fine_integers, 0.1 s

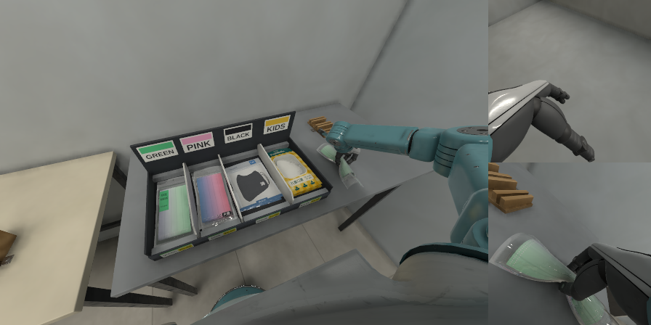R 436 -595 19, -1 -4 -100, -11 -99 4, 6, tips 15 33 123, 21 53 125, 4 55 125. L 207 298 752, 83 -50 24, -45 -86 -24, 96, tips 15 12 123, 21 -106 124, 4 -106 125. Base. Head -20 48. Camera 131 -27 554, 63 -23 -74, -34 -94 0
43577,-59510,1902,30923,-1764,-68,578,1542,3332,12345,2128,5286,12458,392,5532,12523,20705,29831,75196,16640,-6957,22879,9600,1515,1195,12311,2121,-10565,12424,409,-10619,12530,0,0,0,-3488,8375

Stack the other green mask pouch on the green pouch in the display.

43576,-59510,3602,30925,-1773,-74,475,1542,3332,12445,2128,5286,12558,396,5451,12517,20707,29828,75199,16640,-6957,22879,9600,1513,1192,12311,2121,-10560,12426,409,-10614,12531,1,-7,0,-3473,8389
